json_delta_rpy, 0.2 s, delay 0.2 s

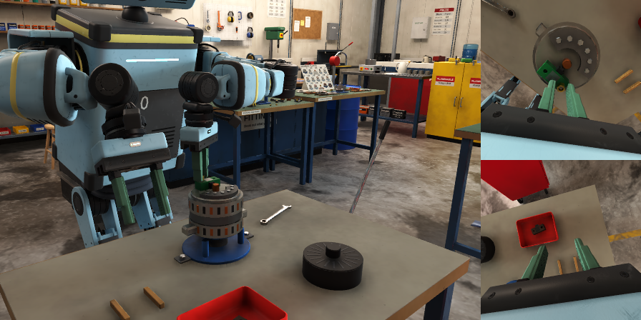R 553 -330 230, 45 -7 -89, -15 -99 0, 51. L 366 -49 188, 0 1 -100, 40 -92 0, 21. Base. Camera 1069 -671 485, -65 71 -27, 73 68 1

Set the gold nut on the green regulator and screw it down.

{"left": {"position": {"x": 0.2, "y": 0.1, "z": 0.6}, "rotation": {"roll": 0.0, "pitch": 0.0, "yaw": 2.0}, "grip": 0.00}}
